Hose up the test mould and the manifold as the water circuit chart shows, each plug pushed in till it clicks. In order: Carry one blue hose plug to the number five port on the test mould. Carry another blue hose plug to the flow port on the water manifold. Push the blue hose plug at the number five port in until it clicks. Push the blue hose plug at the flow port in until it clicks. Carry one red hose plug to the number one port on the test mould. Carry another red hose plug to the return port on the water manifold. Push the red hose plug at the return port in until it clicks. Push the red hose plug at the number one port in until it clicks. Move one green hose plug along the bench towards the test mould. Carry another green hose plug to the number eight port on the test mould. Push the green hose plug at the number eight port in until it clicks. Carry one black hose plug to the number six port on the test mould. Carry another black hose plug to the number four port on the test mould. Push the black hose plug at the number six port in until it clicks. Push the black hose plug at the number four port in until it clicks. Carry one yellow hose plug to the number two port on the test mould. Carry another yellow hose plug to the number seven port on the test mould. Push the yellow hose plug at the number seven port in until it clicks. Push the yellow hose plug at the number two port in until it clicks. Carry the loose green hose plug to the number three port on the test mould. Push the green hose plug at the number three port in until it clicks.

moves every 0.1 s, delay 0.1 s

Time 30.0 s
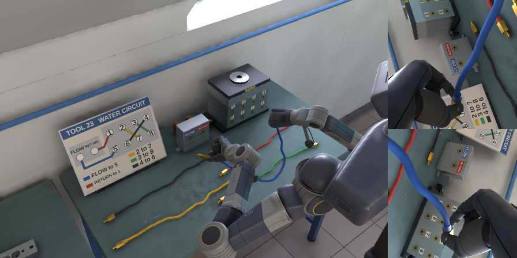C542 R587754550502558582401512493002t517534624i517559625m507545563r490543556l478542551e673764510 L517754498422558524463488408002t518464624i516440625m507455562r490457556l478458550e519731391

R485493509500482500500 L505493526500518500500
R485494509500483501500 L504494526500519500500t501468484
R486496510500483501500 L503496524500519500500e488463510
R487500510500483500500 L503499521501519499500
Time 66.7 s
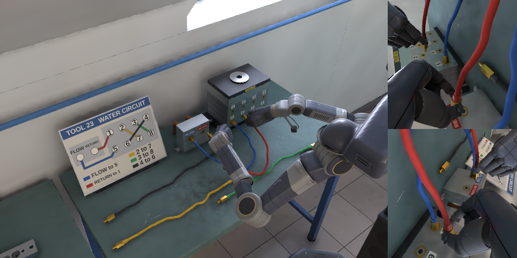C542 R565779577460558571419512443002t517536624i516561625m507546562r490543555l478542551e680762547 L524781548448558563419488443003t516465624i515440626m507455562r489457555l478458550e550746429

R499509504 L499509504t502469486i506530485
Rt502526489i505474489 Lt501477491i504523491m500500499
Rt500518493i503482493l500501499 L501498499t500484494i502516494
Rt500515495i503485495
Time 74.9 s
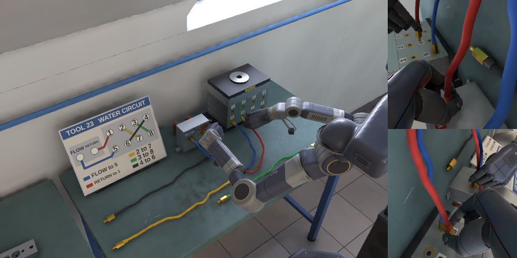C542 R564783579459558571419512443003t515535624i515561625m507546562r490543555l478542551e680762547 L517787559449559562418488444000t520457622i518448625m506456563r490459557l479459552e548746443

L509491492t498484493l500499499
L512491490r500498499
L511491492i503520490
hold
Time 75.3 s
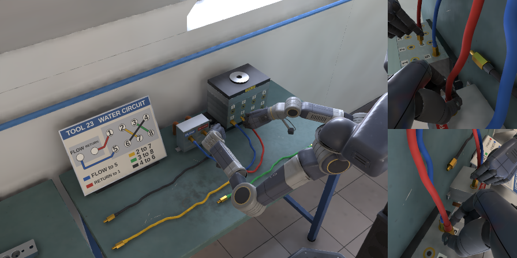C542 R564783579459558571419512443003t515535624i515561625m507546562r490543555l478542551e680762547 L519786557448558563419488443000t520455622i518450624m506455563r490457556l478458551e549747439

L503494500t498485493
L502493501
hold
Lt495500501i500503499m500501511r500503510l501503508
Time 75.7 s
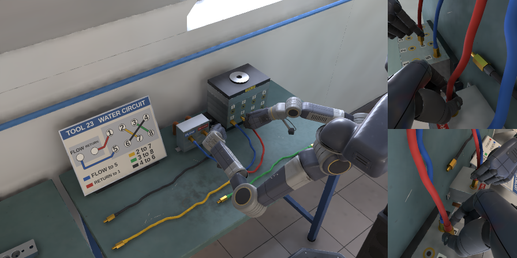C542 R564783579459558571419512443003t515535624i515561625m507546562r490543555l478542551e680762547 L519786556448558563419488443000t520456622i517449624m506455563r490457556l478458551e549747439

Lt496492497i502511495m500501508r500502507l501502506
Lt498482492i504520490m500500503r500501503l500501503
L502499500500500500500m500500497r500500497l500499498
Lr500500497
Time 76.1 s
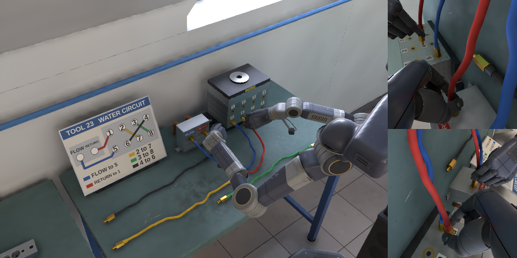C542 R564783579459558571419512443003t515535624i515561625m507546562r490543555l478542551e680762547 L519786556448558563419488443000t520457623i517449624m506456569r490459562l479460556e549746439

Lm500500497r500500497l501499498
Lm500500497l500499498
Lm500500497r499499497l500499498
L502499500m500499497l500499498
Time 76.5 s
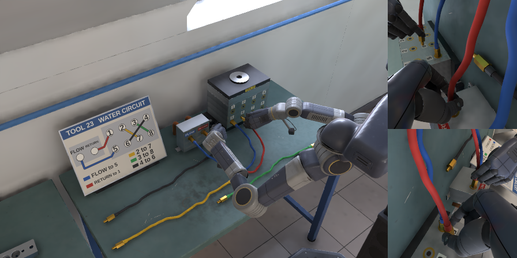C542 R564783579459558571419512443003t515535624i515561625m507546562r490543555l478542551e680762547 L519786556448558563418489443000t520457623i517449624m506456565r490459558l478459553e549747439

hold
Lr500499499
hold
Lt497485493i503516492m500500501r500499500
Lt496497498i501503497m500499504r500500503l500500502
Lt495511501i499490501m500501508r500503506l501502504
Lt495515502i498486501m500501509r500502505l501502507
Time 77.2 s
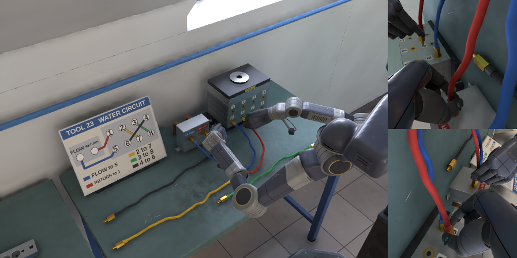C542 R564783579459558571419512443003t515535624i515561625m507546562r490543555l478542551e680762547 L519786556448558563418489443000t520458623i517448624m507455566r490458558l478458552e549747439

Li497484502
Lt498507501i497486502m500501503r500500502l500501504
Li499496500m500500502r500500502
Li500501500r500500502
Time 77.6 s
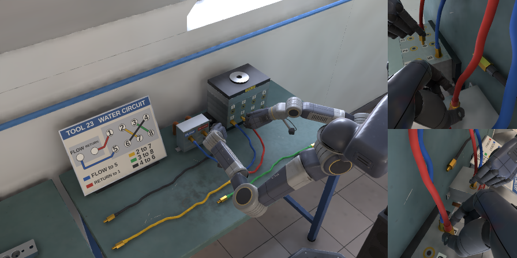C542 R565783579459558571419512443003t515535624i515561625m507546562r490543555l478542551e680762547 L519785557448558563419489443013t515472625i515431626m507457574r490460563l479461559e549747439

L502498498r500500502
L503495498t500498500r500500502
L503495498500500501500t500494500i500506500
hold
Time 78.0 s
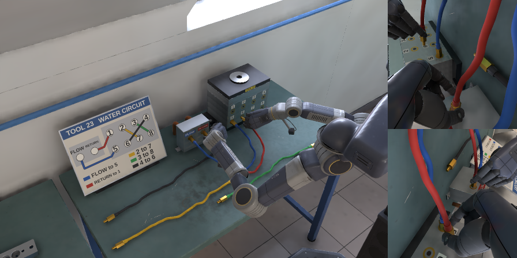C542 R564783579459558571419512443003t515535624i515561625m507546562r490543555l478542551e680762547 L520784556448558563418488443012t515472625i515433626m507456574r490460565l479461559e549746439

Lt500495500i501506500
Lt500495500i501506500
Lt500495500i501506500
Lt500500499i501506500
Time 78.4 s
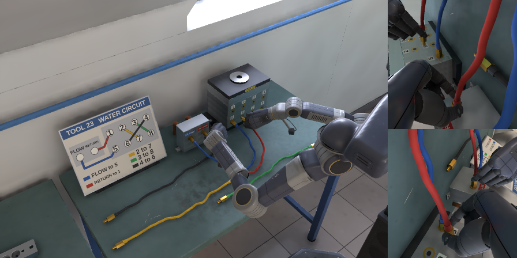C542 R564783579459558571419512443003t515535624i515561625m507546562r490543555l478542551e680762547 L520784556448558563419488443003t515466625i516440626m507456575r490460566l479461559e549746438

Lt501494498i501507498m500500499
Lt501484494i502515493m500500497r500499498l500499498
Lt503475490i504522489r500500497l501500497
Lt503475490i504522490m500500497l501500497
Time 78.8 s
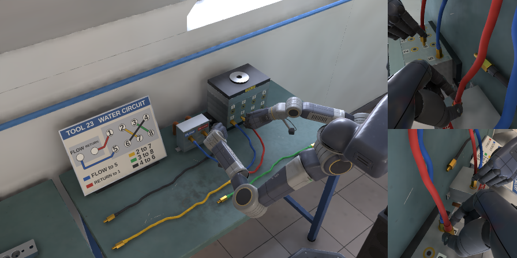C542 R564783579459558571419512443003t515535624i515561625m507546562r490543555l478542551e680762547 L520784556448558563419488443000t515465624i516443625m507456573r490459565l478461558e549746438

L500499501m500500497r500500497l501499498
L497500504m500500497r500500497l501500498
L494500506i503522490m500500497l500500498
L491500508t501478491m500500497r500500497l500500498
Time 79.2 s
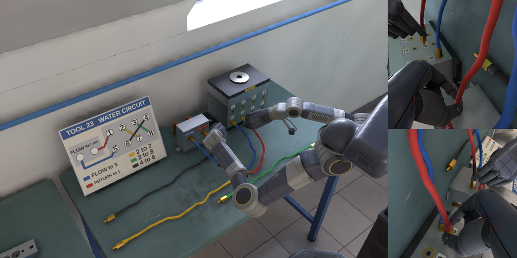C542 R564783578459558571419512443003t515535624i515561625m507546562r490543555l478542551e680762547 L520784556448558563418488443000t516463624i518443625m507456570r490460561l479460556e549746439

L488499510
L485498512m500500497r500499497l500499498
L484499512
Lt502478491m500500497l500499498
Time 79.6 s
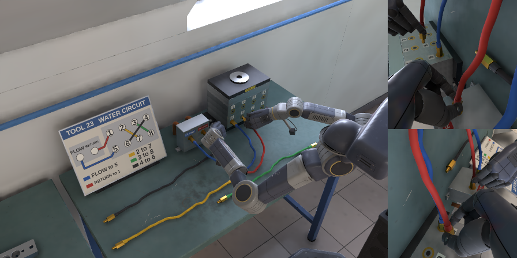C542 R565782578459557571419512443003t515535624i515561625m507546562r490543555l478542551e680762547 L519784558450559563417488445000t516463624i516445624m507456566r490459558l479460553e548745442

L489500506
L494501502m500499498r500499499l500499499
L499502499
L504502496e502501492
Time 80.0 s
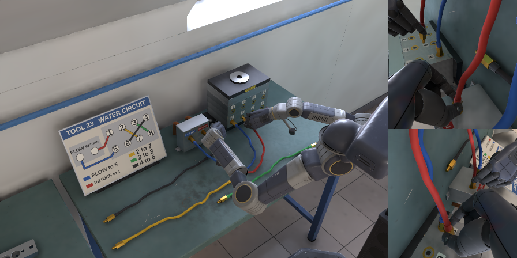C542 R565783578459558571419512443003t515535624i515561625m507546562r490543555l478542551e680762547 L519784558449558563418488444000t516463624i516445625m507456563r490459557l478459552e548746441

L505502495r499499499
hold
L503501497
L502501499
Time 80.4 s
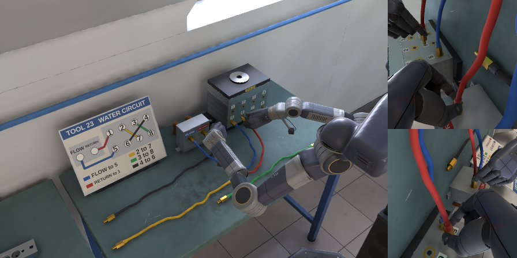C542 R564783579459558571419512443003t515535624i515561625m507546562r490543555l478542551e680762547 L519784557448557563419488443000t515463624i516444625m507455563r490458556l478458551e549746439

hold
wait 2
Lt502484494i503516493
L503501497t501495499i501505499
L503501496t500501500i500499500
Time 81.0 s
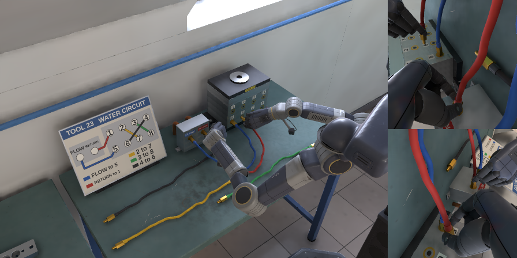C542 R564783579459558571419512443003t515535624i515561625m507546562r490543555l478542551e680762547 L519784557448557563419488443000t515463624i516444625m507455563r490458556l478458551e549746439

L504501495t500502500i500498500
L504500496t501503499i500497499
L503497497t501504500i500497500m500500501r500500501
L504490496t500511500i499489500m500499503r500502503l500500503
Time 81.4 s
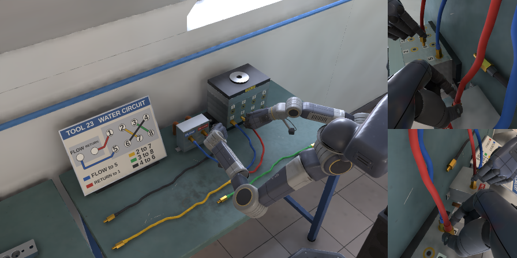C542 R564783579459558571419512443003t515535624i515561625m507546562r490543555l478542551e680762547 L520785556448558563419488443003t515466624i516441625m507455563r490458556l478458551e549747438

R501499500 L505482494m500501507r500502506l501502505
R501494499 L506478492m500503506r500501504l500501503
R500488498 L504478490i500498500m499502506r500500503l501502505e494490490
R495481495 L499484487m499501504r500500502l501502503
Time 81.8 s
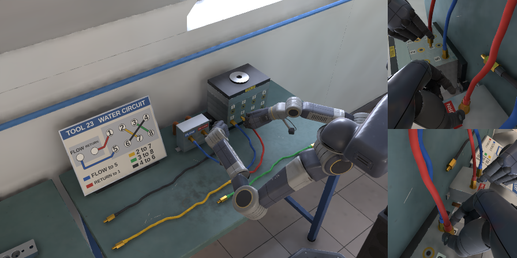C542 R564782579459558571419512443003t515535624i515561625m507546562r490543555l478542551e680761547 L522778553448558563419488443018t515476624i515430625m507456569r490460561l478460555e548745435

R489479493 L492490485l501501503
R486485491 L490496486m500500502r500500502l500500502
R488495492 L491500488m500499502r500500502
R493499495 L495501493r500500502
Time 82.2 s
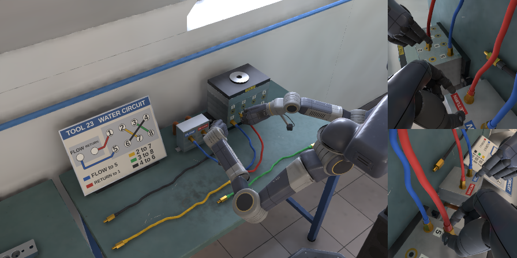C542 R560775576459558571419512443003t515535624i515561625m507546562r490543555l478542551e675759550 L519774548448558563419488443018t515477624i515430625m506457573r490460563l479461559e548743430

Lr500500502
hold
hold
hold
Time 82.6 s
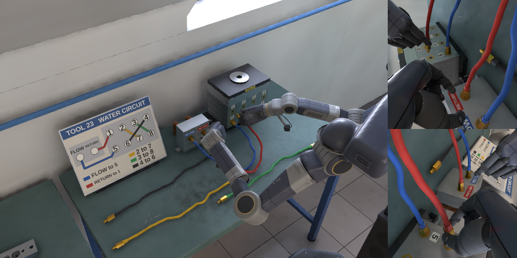C542 R558775575459558571419512443003t515535624i515561625m507546562r490543555l478542551e673758550 L517774546448558563419488443019t515477624i515430625m506456574r490460566l478461560e548743429

hold
L501499499
R502499498 L501499498
hold
hold
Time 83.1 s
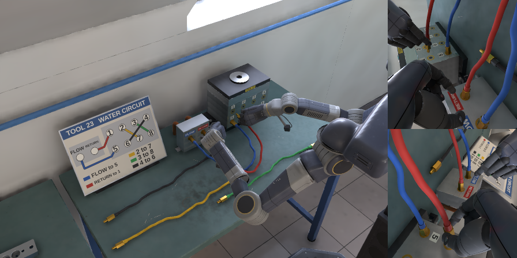C542 R558775575459558571419512443003t515535624i515561625m507546562r490543555l478542551e673758550 L517774546448558563419488443019t515477624i515430625m506456574r490460566l478461560e548743429

R501500500
hold
R499499502498500499500
R495498507496501497500
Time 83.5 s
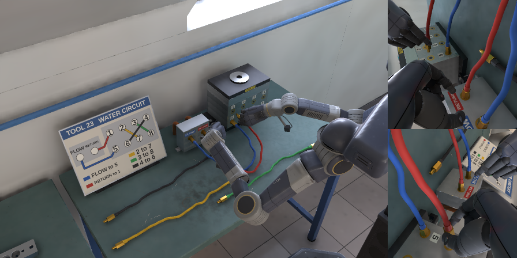C542 R558775575459558571419512443003t515535624i515561625m507546562r490543555l478542551e673758550 L517774546448558563419488443019t515477624i515430625m506456574r490460566l478461560e548743429

R492497510495502496500
R491498510494502496500
R494498506495501498500
R498498503
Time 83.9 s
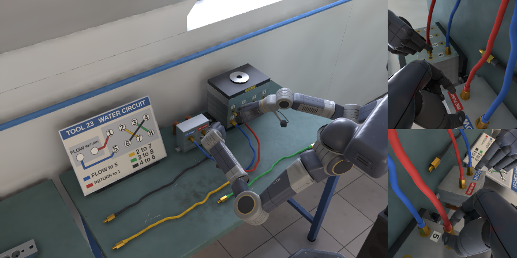C542 R554775578464565567418512444003t515535624i515561625m507546562r490543555l478542551e668753553 L517774546448558563419488443019t515477624i515430625m506456574r490460566l478461560e548743429

R501498500 L502498500
hold
hold
hold
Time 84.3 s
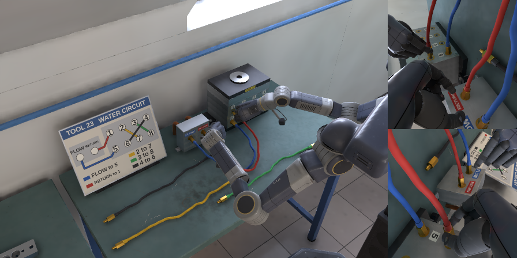C542 R553775579464566566418512444003t515535624i515561625m507546562r490543555l478542551e667752554 L517774546448558563419488443019t515477624i515430625m506456574r490460566l478461560e548743429

R502500501
R503500502
R503500503
R503499503
R502499503
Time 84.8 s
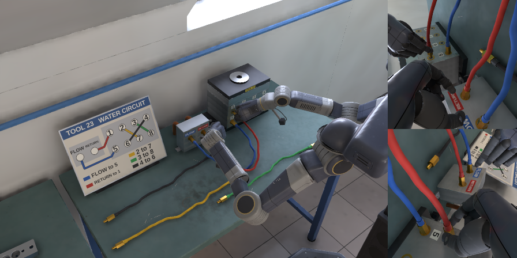C542 R554775580465566566418512444003t515535624i515561625m507546562r490543555l478542551e667752554 L517774546448558563419488443019t515477624i515430625m506456574r490460566l478461560e548743429

R501499502
R500499502
R500499502
hold
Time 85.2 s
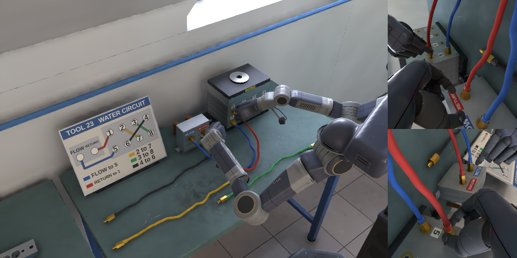C542 R554775581465566566418512444003t515535624i515561625m507546562r490543555l478542551e667752554 L517774546448558563419488443019t515477624i515430625m506456574r490460566l478461560e548743429

hold
Rt503516495
R501499500
R501499501t503517494i503484494
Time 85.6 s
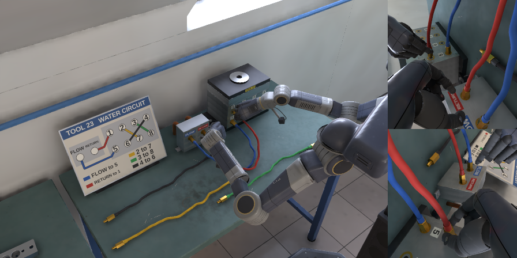C542 R554775581464566566418512444003t515535624i515561625m507546562r490543555l478542551e667751554 L517774546448558563419488443019t515477624i515430625m506456574r490460566l478461560e548743429

R500498503t502518493i503483494
R499498505
R499498507t502522491i503479492
R499498509t502526489i504475489
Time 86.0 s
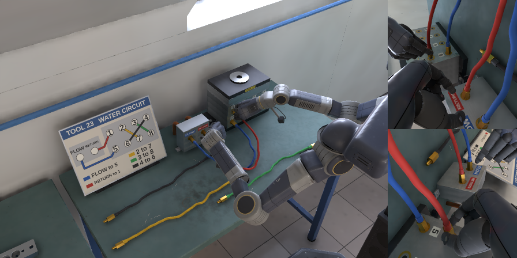C542 R553775582464566566418512444003t516536624i516561625m507546562r490543555l478542551e666751555 L517774546448558563419488443019t515477624i515430625m506456574r490460566l478461560e548743429

R499498510500501500500t503529487i506472487
R499499510t503532484i506468484
Rt504536481i506465482
Rt504537480i508464481
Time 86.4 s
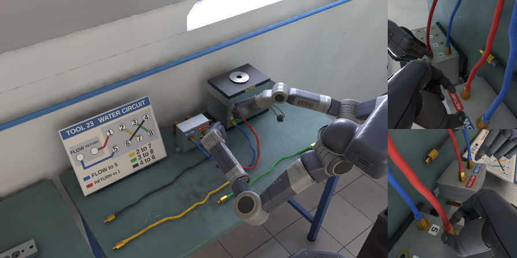C542 R552774583465567565418512444002t517536624i516561625m507546562r490543555l478542551e665749555 L517774545448558563419488443019t515477624i515430625m506456574r490460566l478461560e548743429

hold
Ri507464480
Rt503534482i507466482
R502500505t502531485i506469485
R503500502t501523490i504477490
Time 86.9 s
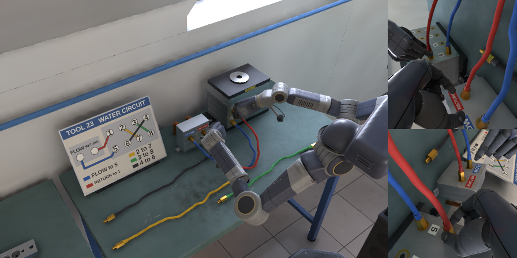C542 R552774583465567565418512444002t518536624i516561625m507546562r490543555l478542551e665749555 L517774545448558563419488443019t515477624i515430625m506456574r490460566l478461560e548743429

Rt500508498i501492498
R502500502t500499500i499500500
Rt500498500i499502500
Rt500497500i499502500
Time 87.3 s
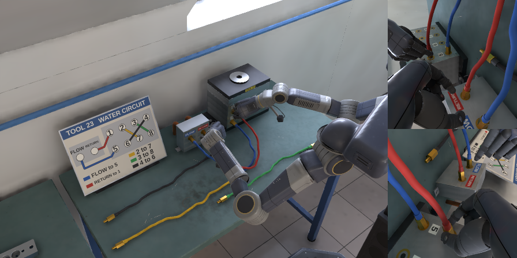C542 R552774583465567566418512444004t517535624i516563626m507546562r490543555l478542551e665750555 L517774546448558563419488443019t515477624i515430625m506456574r490460566l478461560e548743429

Rt500496500i500503500
hold
Ri500502499
R502499498t500498500i500500499m500500501r500499501l500500501
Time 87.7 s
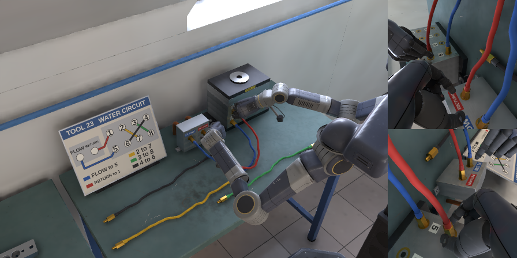C542 R552775584465566566418512445009t517532624i516566626m507546562r490543555l478542551e665750555 L517774546448558563419488443019t515477624i515430625m506456574r490460566l478461560e548743429

R504501495503499502500t499497500i500498500m500499505r500498504l501499504
R506502491506498504500i500499500m500499506r500497505l501499503
R507503489506498504500t498498500m500498508r500498506l501498505
R506502491505498504500m500498505l500500503
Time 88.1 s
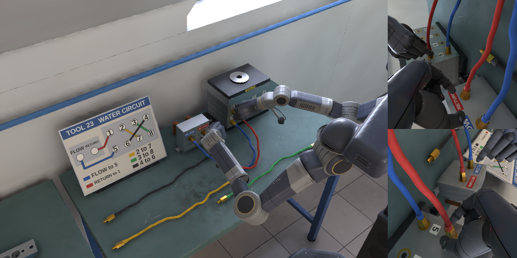C542 R553775582462563568418512444011t517529624i516566625m507545566r490541559l478541554e668753554 L517774546448558563419488443019t515477624i515430625m506456574r490460566l478461560e548743429

R504500495i499500500m500500502l500500503
Rm499500502r500500502l500500502
R501500499r500500502
Rt500504500i500497500m500500504r500500503l501499502
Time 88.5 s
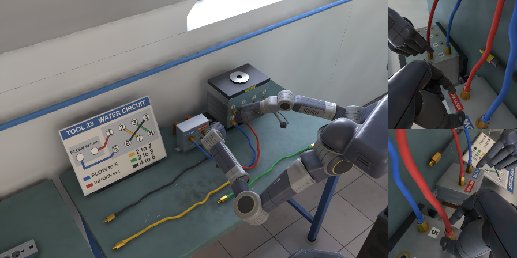C542 R555775580459558570419512443012t515528624i515566625m507543571r490540563l478540557e671755552 L517774546448558563419488443019t515477624i515430625m506456574r490460566l478461560e548743429

Ri500496500
Rt500504500i500496500
Rt500504500i501496500
Ri501496500
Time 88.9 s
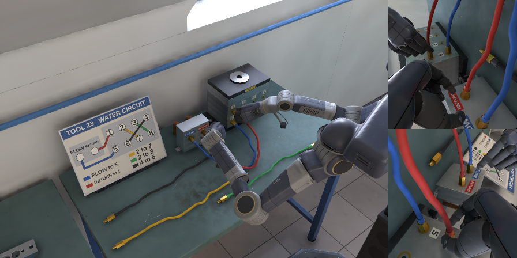C542 R554776580459558570419512443006t515532624i515563625m507543574r490540566l479539559e671755552 L517774546448558563419488443019t515477624i515430625m506456574r490460566l478461560e548743429

Rt500504500i501496500
Rt500504500i500496500
Rt500499500i500496500
Rt500504499i500496499m500500499
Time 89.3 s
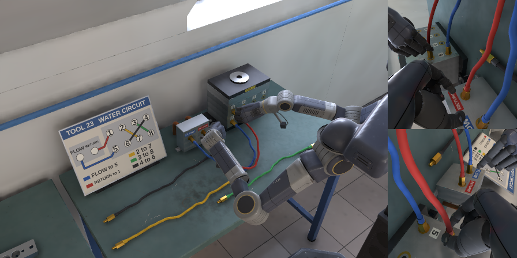C542 R555776580459558570419512443002t515534624i516559625m507543575r490540566l479539559e671755552 L517774546448558563419488443019t515477624i515430625m506456574r490460566l478461560e548743429

Rt501514495i502487495m500500497r500501498l500500498
Rt502523491i504480491r500500497
Rt502524490i504479490m500500497l501500497
R501498500i503478490m500500497r500500497
R500498503m500500497r500500497l501501497
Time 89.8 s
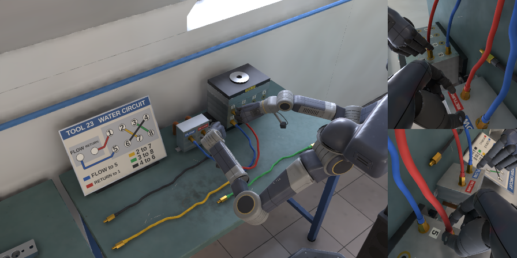C542 R554776580459558570419512443000t516536624i519557625m507543572r490540564l479539558e671755552 L517774546448558563419488443019t515477624i515430625m506456574r490460566l478461560e548743429

R498497507t502523491m500500497r500500497
R497497511m500500497r500500497l500500498
R497497515m500500497r500500497l500500498
R496497518501501501500
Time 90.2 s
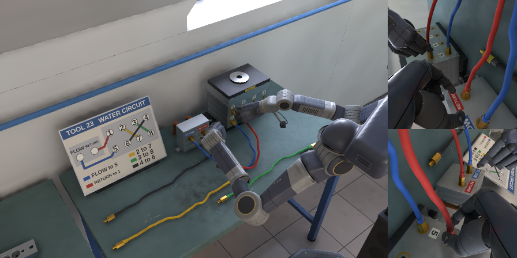C542 R554775580459559570419512442000t516536624i516556625m507544568r490540560l479540555e670754552 L517774545448558563419488443019t515477624i515430625m506456574r490460566l478461560e548743429

R496497520m500500497r500501498l500501498
R497497519
R499496516
R501496511m500501498r499501499l500501499
